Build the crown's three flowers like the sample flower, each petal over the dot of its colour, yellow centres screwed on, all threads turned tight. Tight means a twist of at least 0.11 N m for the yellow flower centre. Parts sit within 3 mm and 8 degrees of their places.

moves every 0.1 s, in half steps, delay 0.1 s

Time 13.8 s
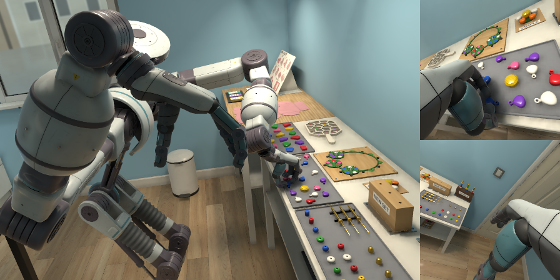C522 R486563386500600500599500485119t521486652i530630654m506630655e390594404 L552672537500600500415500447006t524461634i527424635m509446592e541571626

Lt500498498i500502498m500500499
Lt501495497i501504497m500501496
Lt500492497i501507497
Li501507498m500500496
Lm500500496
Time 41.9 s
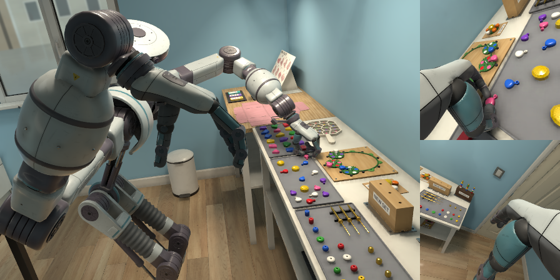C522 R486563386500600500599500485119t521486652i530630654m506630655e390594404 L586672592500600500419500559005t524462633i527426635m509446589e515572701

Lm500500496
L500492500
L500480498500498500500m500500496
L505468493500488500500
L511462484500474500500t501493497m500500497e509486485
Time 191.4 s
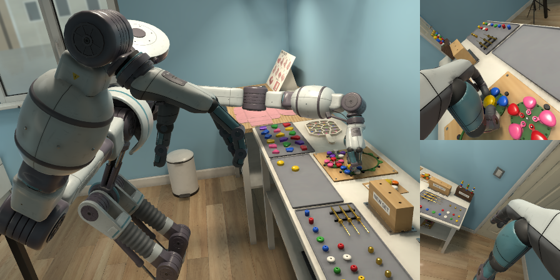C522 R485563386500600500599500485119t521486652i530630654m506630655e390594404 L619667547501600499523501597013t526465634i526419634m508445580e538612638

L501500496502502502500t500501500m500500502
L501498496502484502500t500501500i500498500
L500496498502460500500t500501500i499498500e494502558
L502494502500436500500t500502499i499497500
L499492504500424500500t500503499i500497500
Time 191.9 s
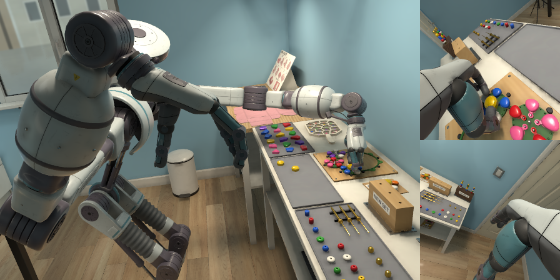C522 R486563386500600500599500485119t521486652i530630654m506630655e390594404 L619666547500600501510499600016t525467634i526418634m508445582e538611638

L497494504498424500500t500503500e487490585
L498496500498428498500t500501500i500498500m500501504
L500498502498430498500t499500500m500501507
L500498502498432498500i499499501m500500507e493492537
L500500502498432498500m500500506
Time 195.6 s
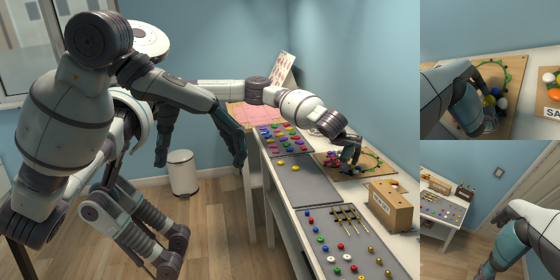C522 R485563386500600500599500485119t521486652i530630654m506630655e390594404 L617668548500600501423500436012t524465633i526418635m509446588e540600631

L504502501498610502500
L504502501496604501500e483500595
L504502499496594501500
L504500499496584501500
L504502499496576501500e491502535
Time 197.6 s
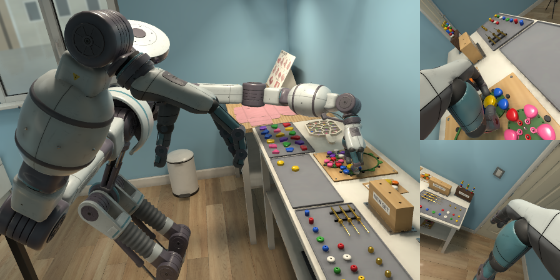C522 R485563386500600500599500485119t521486652i530630654m506630655e390594404 L619667547500600500503500600012t526466634i526420635m509445582e538608645

Lt499489496m500499498
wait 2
L498504498500518500500
L498504498500536502500
L501506496500544502500
L499504496502540502500e508488430
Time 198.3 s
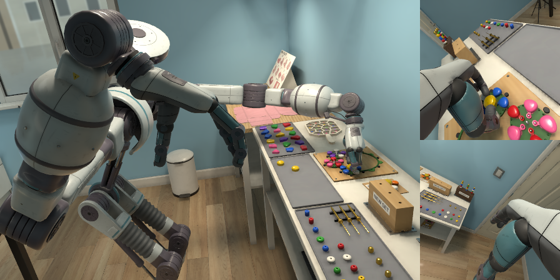C522 R485563386500600500599500485119t521486652i530630654m506630655e390594404 L618667547500600499519501598013t526465634i526420635m509444580e538609641

L499504496502526500500i501509497m500500499
hold
hold
hold
hold
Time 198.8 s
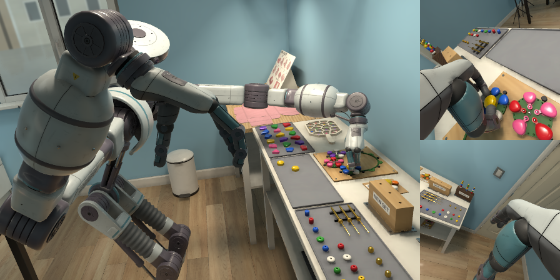C522 R485563386500600500599500485119t521486652i530630654m506630655e390594404 L618667547500600500533500594013t527465634i526420635m509444579e539607632

hold
L499504496500520502500
L499504496500538502500
L499506494502544500500
L499506496502540500500
L499504496502526500500
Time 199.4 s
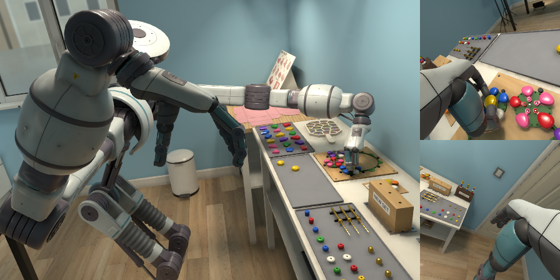C522 R485563386500600500599500485119t521486652i530630654m506630655e390594404 L618667547500600499551501586013t528465634i526420636m509444579e539605620

Lt495489495i502509496
hold
hold
hold
hold
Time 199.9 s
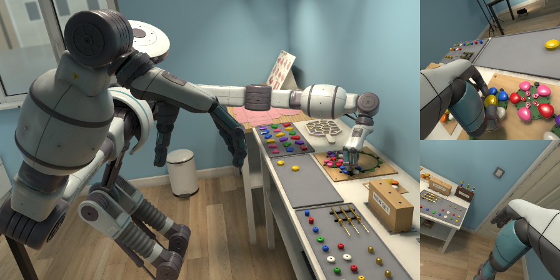C522 R485563386500600500599500485119t521486652i530630654m506630655e390594404 L618667547500600499560500580013t529465634i526420635m509444579e539604611

L498504498502496500500t497495498i501504499
L498502500500490500500t500499500i500500501
L498500500500490502500t500501500i500499500
L500498500500490502500
L500496498500484500500t501502500i500498500
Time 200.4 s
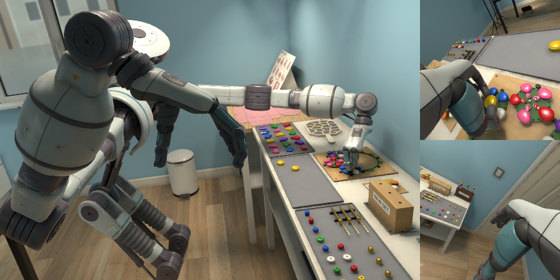C522 R486563386500600500599500485119t521486652i530630654m506630655e390594404 L618667547500600500556500583013t528466634i526420636m509444579e539605616

L500496502500472500500i499498500e503506568
L501498504500448500500t500505501i499495500
L501498506500424500500t500504500m500500501e493504637
L501500506498416500500t498501499m500501506
L499498504496420497500t497499499m500502509e487488614
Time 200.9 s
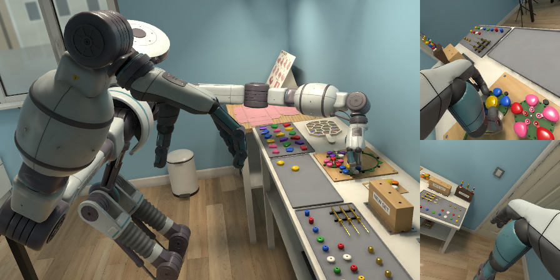C522 R486563386500600500599500485119t521486652i530630654m506630655e390594404 L619666547500600502522498598021t529471635i525415635m509444579e539606636

L498502502496424497500t496499499i500499500m500502509
L498500502496428497500m500500507
L498500502496434499500m500500505e494462552
L500500502498436500500
L500498502500436498500e495484524
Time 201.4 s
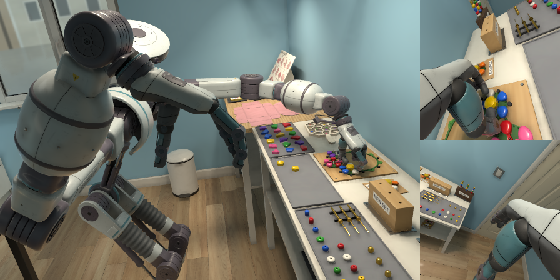C522 R485563386500600500599500485119t521486652i530630654m506630655e390594404 L618666548499600500456499590020t525470633i525414636m509446591e536600657

L498500502500436498500e493524515
L498502502500432498500e491550506
L500500502500430498500e491566492
L498502500500420498500e492588468
L498502500502402498500e498580440
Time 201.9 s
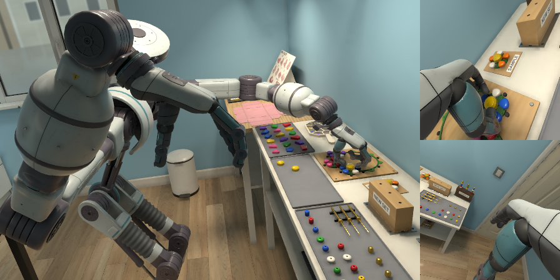C522 R486563386500600500599500485119t521486652i530630654m506630655e390594404 L618666548499600499413500549019t525470633i525414636m509446592e535605660

L498500502502402498500
L496498499505420497500i500501500
L496504501504448499500t499499500
L498508500t500497499i501504499m500500499
L502508502t500498500i500502500m500500501
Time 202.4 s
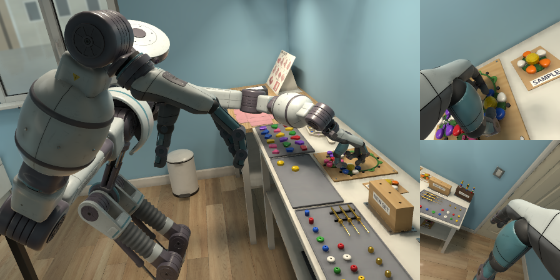C522 R486563386500600500599500485119t521486652i530630654m506630655e390594404 L617666548500600499402500480019t524470633i525414635m509446592e535617646

Lt500498499i500502499m500499500
L500502500502500500500t500495499i500505498m500500497
Lt500501500i500501500m500499500
Lt500501501i500498501m500500501
hold
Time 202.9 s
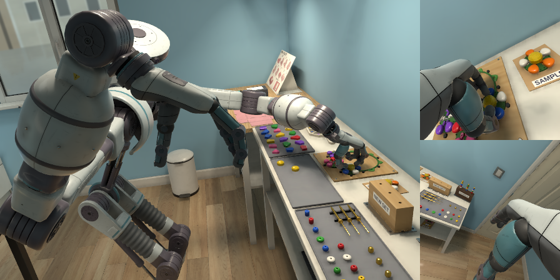C522 R486563386500600500599500485119t521486652i530630654m506630655e390594404 L617667549500600500403500477013t524466632i526419634m509446591e535618645

hold
hold
Lt500498500i500502500
L500500502t500495500i500505500
hold
Lt500501500i500502500
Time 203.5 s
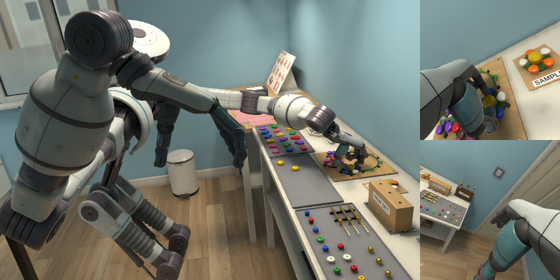C522 R486563386500600500599500485119t521486652i530630654m506630655e390594404 L617667549500600500403500477013t524466633i526418635m509446593e535618645

Lt500498498i501503498m500500499
Lm500500497
Lt500497499i500503499m500500496
L500500500500504500500i500503499m500500496
L500500500500510500500
L500500500500522500500t500497499
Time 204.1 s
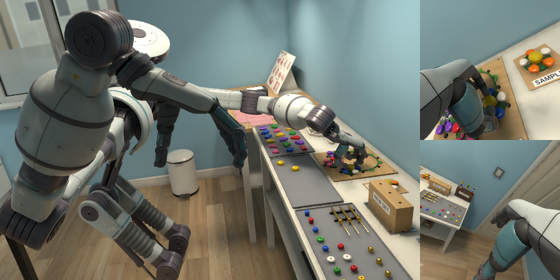C522 R486563386500600500599500485119t521486652i530630654m506630655e390594404 L617667549500600500402500478012t524465633i526419635m509445589e535618645

L502502500500538500500
L502502498498564500500t500495499i501504499m500500498e491490553
L504502501498580502500
L504502501498574502500t500494498i501505498m500500497
L504502501498554502500
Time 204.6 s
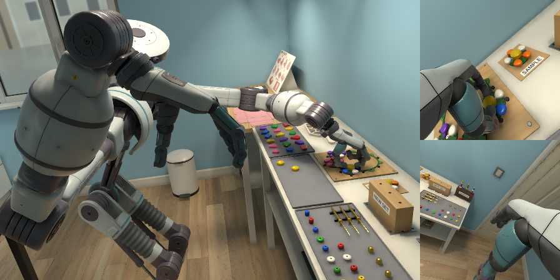C522 R485563386500600500599500485119t521486652i530630654m506630655e390594404 L617667549500600501402500521012t525465633i526420635m509445586e534616655

L502502500498528500500t500492497i501506498m500500498
L502502498498510500500
Lt499491497i501507498m500500498
hold
Lt499490496i501508497m500499497
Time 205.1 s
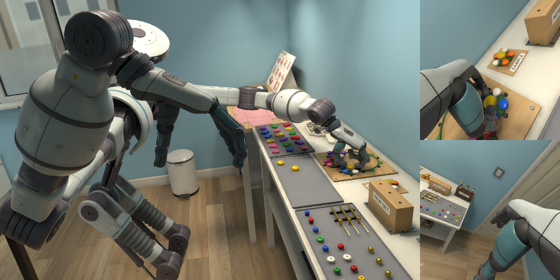C522 R485563386500600500599500485119t521486652i530630654m506630655e390594404 L618667549500600500411500545012t526466634i526420635m509445583e533616659

hold
Lt499489495i501509496m500499498
hold
L500504498500504500500
L500504498500520500500
L500504498500536502500e500492508
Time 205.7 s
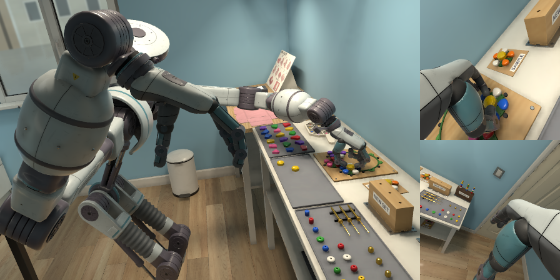C522 R485563386500600500599500485119t521486652i530630654m506630655e390594404 L618667549500600500411500546013t526465634i526420635m509444580e533616659

L502504498500544502500
L501504496500540500500
L502504498500524500500
hold
hold
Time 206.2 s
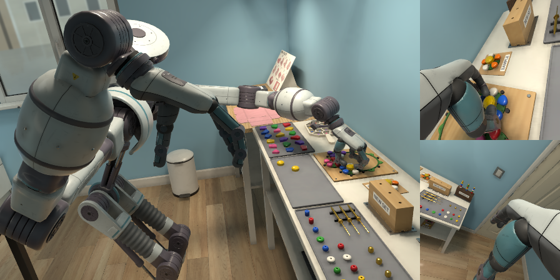C522 R485563386500600500599500485119t521486652i530630654m506630655e390594404 L618667548501600500428500570013t527466633i526420635m509444580e533615660

hold
hold
L502502500500496500500t497492497i501507497m500500499
L502500500500490500500t499498499i500502499
L502498500500490500500t500501500i500499500m500500501
L502496500500492500500m500500501
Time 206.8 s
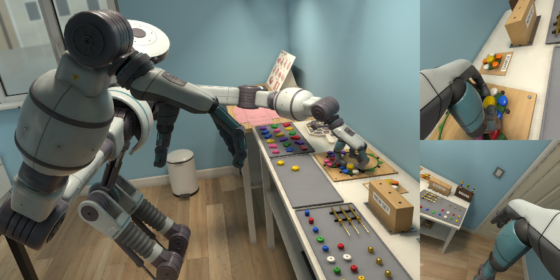C522 R485563386500600500599500485119t521486652i530630654m506630655e390594404 L618667548500600500425500566013t527466634i526420635m509444579e533615660

L500496502500494500500t501502500i500498500
Lt500502500
Lt498504500i499495500m500501506
Lt497502500m500502509
Lm500501509
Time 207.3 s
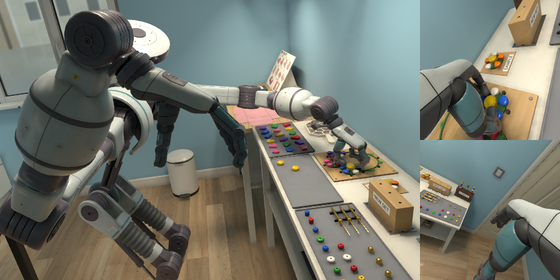C522 R486563386500600500599500485119t521486652i530630654m506630655e390594404 L618666549500600500423500564018t526470633i525416635m509445584e533615660

Lm500500506
Lm500500504
L500494500
L500488500
L500480500
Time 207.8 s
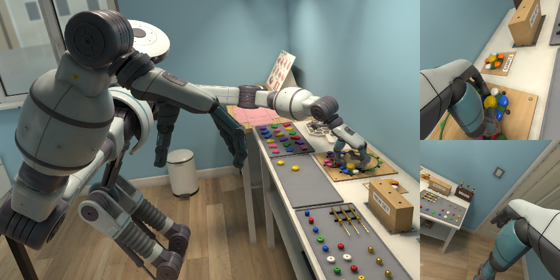C522 R486563386500600500599500485119t521486652i530630654m506630655e390594404 L618666548500600500423500564019t524470633i525414635m509446592e533615660

L498480502500498500500
L485478505502486500500e500484512
L465482511502468502500e498484520
L443486519500450500500
L427494528500434500500
